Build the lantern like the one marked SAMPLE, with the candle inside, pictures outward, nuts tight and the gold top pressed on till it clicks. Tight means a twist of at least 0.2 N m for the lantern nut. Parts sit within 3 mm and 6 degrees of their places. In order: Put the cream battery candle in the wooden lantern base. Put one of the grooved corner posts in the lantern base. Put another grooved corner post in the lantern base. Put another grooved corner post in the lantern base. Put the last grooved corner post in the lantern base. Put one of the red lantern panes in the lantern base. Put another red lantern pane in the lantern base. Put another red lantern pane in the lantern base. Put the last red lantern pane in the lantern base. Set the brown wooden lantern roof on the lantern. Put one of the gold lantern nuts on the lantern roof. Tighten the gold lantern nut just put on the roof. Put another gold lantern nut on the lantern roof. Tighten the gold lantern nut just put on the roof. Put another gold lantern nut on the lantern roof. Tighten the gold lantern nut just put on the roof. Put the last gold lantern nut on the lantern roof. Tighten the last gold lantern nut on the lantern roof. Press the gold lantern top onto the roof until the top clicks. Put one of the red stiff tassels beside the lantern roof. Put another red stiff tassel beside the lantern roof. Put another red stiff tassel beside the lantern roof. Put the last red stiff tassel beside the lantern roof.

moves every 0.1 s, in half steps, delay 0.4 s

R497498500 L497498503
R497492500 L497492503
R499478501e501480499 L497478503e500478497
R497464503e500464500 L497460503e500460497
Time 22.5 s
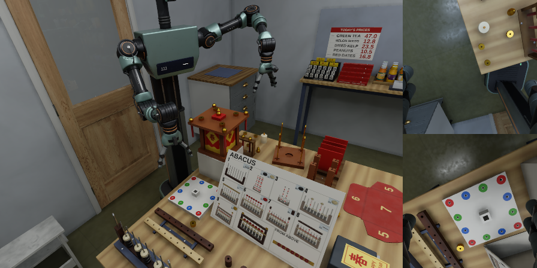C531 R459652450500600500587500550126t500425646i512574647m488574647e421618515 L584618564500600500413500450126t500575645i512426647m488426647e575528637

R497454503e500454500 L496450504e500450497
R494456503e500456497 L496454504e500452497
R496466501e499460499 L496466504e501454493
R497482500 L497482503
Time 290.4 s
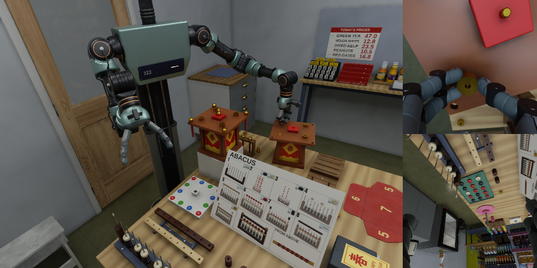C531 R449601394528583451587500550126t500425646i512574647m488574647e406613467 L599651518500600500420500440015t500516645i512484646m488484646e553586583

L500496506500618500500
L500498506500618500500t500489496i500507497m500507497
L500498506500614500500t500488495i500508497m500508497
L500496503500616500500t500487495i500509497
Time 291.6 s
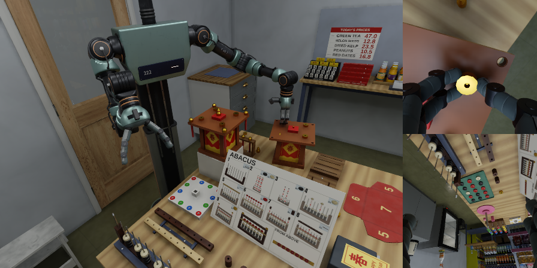C531 R449601394528583451587500550126t500425646i512574647m488574647e406613467 L600651519500600500538500592015t500515645i512482646m488484646e553585583

L497496500500614500500t500491496i500508497m500507497
L497496500500616500500t500490496i500509497m500509497
L497498500500614500500t500492497i500507498m500507498
L497496500500614500500t500497499i500502499m500502499
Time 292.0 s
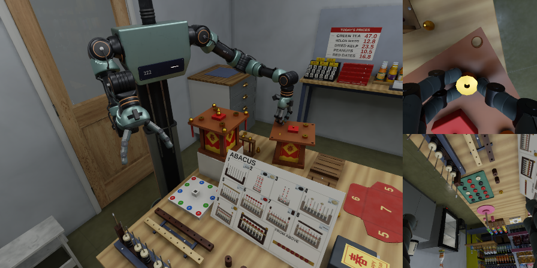C531 R449601394528583451587500550126t500425646i512574647m488574647e406613467 L601651519500600500594500535015t500515645i512482646m488484646e553586583

L496496501499608499500t500501500i500499500m500499500
L497498503499568499500t500502500i500498500m500498500
L497498503500528500500t500503500i500497500m500497500
Lt500504500i500495500m500496500
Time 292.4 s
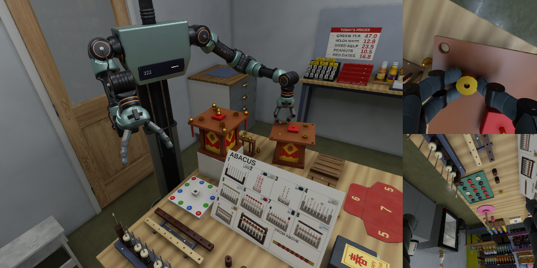C531 R449601394528583451587500550126t500425646i512574647m488574647e406613467 L601651518500600500593500463015t500515645i512482646m488484646e553586582

Lt500508500m500494500
Lt500506500
L497498500500488500500m500498500
L497496500500448500500
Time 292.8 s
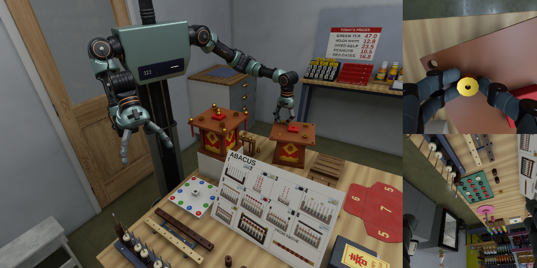C531 R449601394528582451587500550126t500425646i512574647m488574647e406613467 L601651518500600500570500429021t500519645i512480646m488480647e553586582

L497496503500410500500
L499496504500388497500
L499498504501386499500
L497498503500384500500
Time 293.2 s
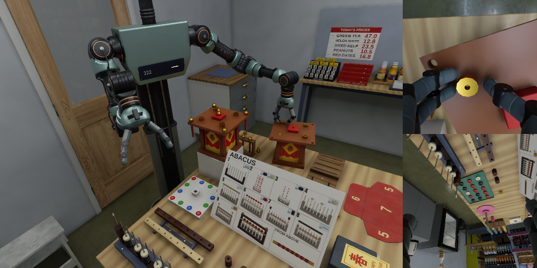C531 R449601394528583451587500550126t500425646i512574647m488574647e406613467 L601652518500600500575500434032t500525645i512477646m488476647e553586582

L496498504499386499500
L496496504499386499500
L494496503500384500500
L494496503500384500500
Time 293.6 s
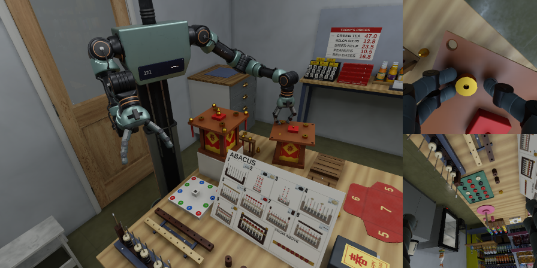C531 R449601394528582451587500550126t500425646i512574647m488574647e406613467 L601651519500600500600500507032t500525645i512476646m488476647e553586582

L494498503500382500500
L494498503500386500500
L494498503500384500500
L494496500499384499500
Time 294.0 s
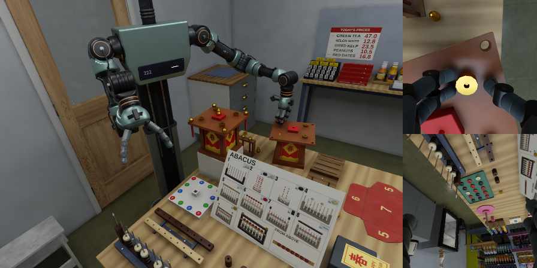C531 R449601394528582451587500550126t500425646i512574647m488574647e406613467 L600651519500600500562500578032t500525645i512476646m488476647e553585583

L494496500499386499500
L494496500500384500500
L494498500500384500500
L496498499500382500500
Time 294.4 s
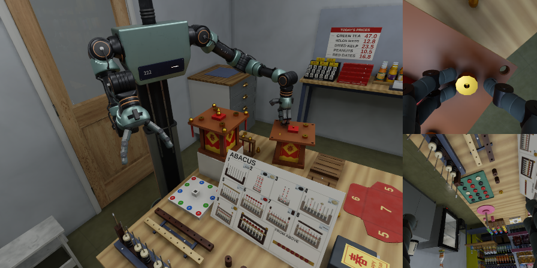C531 R449601394528583451587500550126t500425646i512574647m488574647e406613467 L600651519500600500474500597032t500525645i512476646m488476647e553585584

L496498499499384499500
L497496497499384499500
L497496500500382500500
L497498500500384500500
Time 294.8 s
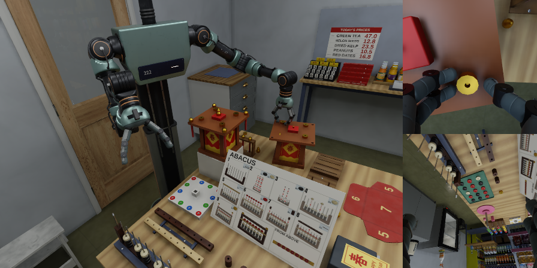C531 R449601394528583451587500550126t500425646i512574647m488574647e406613467 L599651519500600500416500555032t500525645i512476646m488476647e553585583

L499498499500386500500
L499498499499386499500
L499496499499386499500
L499496499500386500500
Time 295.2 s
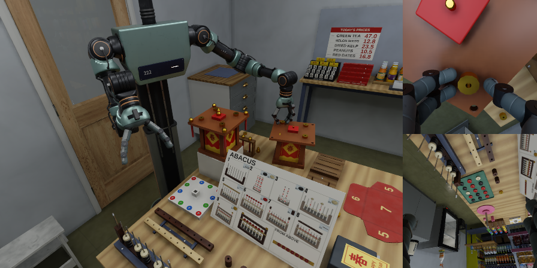C531 R449601394528583451587500550126t500425646i512574647m488574647e406613467 L599651518500600500407500464032t500525645i512476646m488476647e553586583

L500496500500386500500t500495500i500504501m500505500
L500498500500384500500i500509501
L499498501500394500500t500495500i500504500m500505500
L499498501500436500500t500495500i500506500m500505500
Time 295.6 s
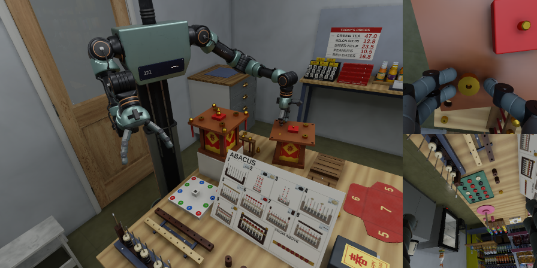C531 R449601394528583451587500550126t500425646i512574647m488574647e406613467 L600651518500600500454500411032t500525645i512476646m488476647e553586583

L497496503500476500500t500497500i500501500m500502500
L496496501t500497499i500504499m500502499
Lt500494497i500507497m500505497
Lt500490496i500509497m500508497
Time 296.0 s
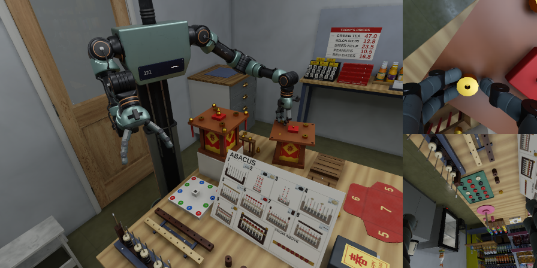C531 R449601394528583451587500550126t500425646i512574647m488574647e406613467 L600651518500600500528500404021t500520645i512482647m488481647e553586582

Lt500493497i500507498m500506498
Lt500492497
L494494500
hold
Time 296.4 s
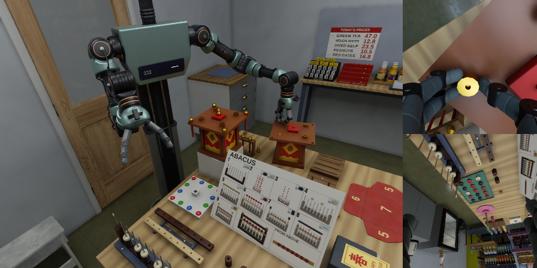C531 R449601394528583451587500550126t500425646i512574647m488574647e406613467 L600651518500600500532500405017t500517645i512484647m488483646e553586582

hold
L494496500499546499500t500491496i500508497m500507498
L493496499499592499500t500492497i500507497m500506498
L493494501500612500500t500492497i500508497m500506498
L493496501500614500500
L493496501500616500500t500491497i500509497m500507498
L494496503500614500500t500490496i500510496
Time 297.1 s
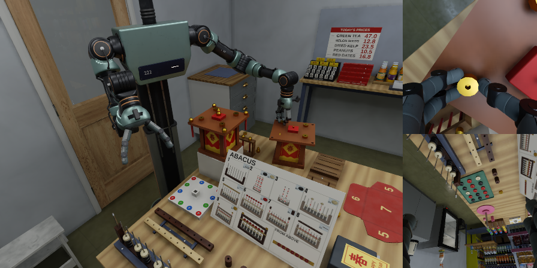C531 R449601394528583451587500550126t500425646i512574647m488574647e406613467 L600652518500600500511500401016t500517644i512485646m488484646e553586582

L494496503500616500500
L494496503500614500500
L496496504500614500500
L496496504500614500500
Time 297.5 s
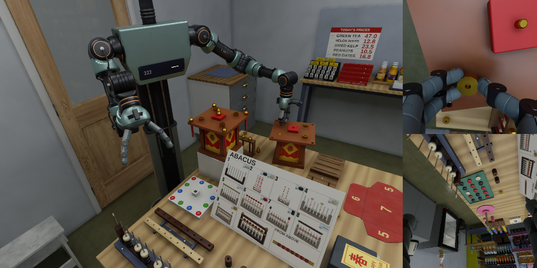C531 R449601394528583451587500550126t500425646i512574647m488574647e406613467 L600652518500600500426500432015t500516644i512485646m488484646e553586583

L497496506499616499500
L497496506499616499500
L497496506501614499500
L499496504501614499500
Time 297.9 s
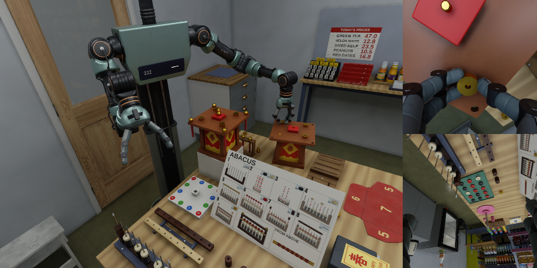C531 R449601394528583451587500550126t500425646i512574647m488574647e406613467 L599652518500600500400500508015t500516644i512485646m488484646e553586583

L499496504500616500500
L500496503500616500500
L500496503500614500500
L500496503501618499500
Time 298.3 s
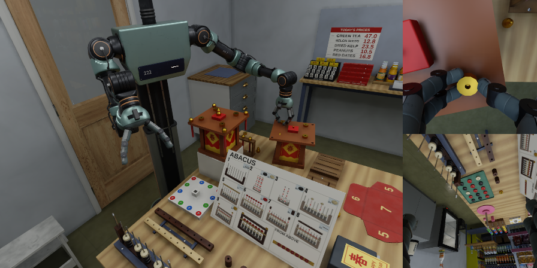C531 R449601394528583451587500550126t500425646i512574647m488574647e406613467 L599652519501600500439500579015t500516644i512485646m488484646e553585584

L501496501501616499500
L500496500500614500500
L500496500500616500500
L500496500501616499500
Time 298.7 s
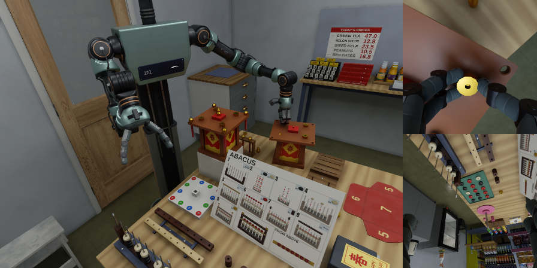C531 R449601394528583451587500550126t500425646i512574647m488574647e406613467 L600652519500600499508501600015t500516644i512485646m488484646e553585584

L500496500501616499500
L499496499500618500500
L499496499500618500500
L499496499500616500500t500493497i500508497m500506498
